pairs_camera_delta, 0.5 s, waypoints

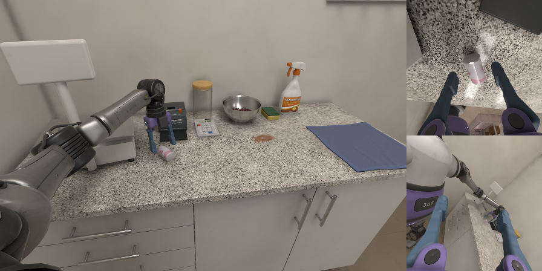R 290 44 149, -98 -4 19, 14 -82 55, 100. L -151 35 765, 11 90 42, 75 -35 56, 68. Camera 486, 0 -85 -53

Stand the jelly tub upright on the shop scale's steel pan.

R: position x=+0 y=+0 z=+0 | L: position x=+4 y=+29 z=+13 rotation rx=+0.1 ry=+0.0 rz=+0.0
